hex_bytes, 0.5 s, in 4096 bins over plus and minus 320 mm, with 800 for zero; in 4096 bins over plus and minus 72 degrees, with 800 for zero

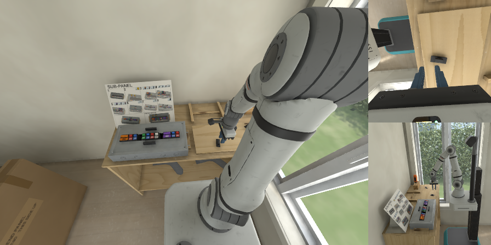R 211 577 380, -1 100 0, -8 0 100, 24. Base. Head -5 49. Camera 694, 0 76 66, 100 0 0

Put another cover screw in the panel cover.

48181D7FE800807802C8A800800800800800
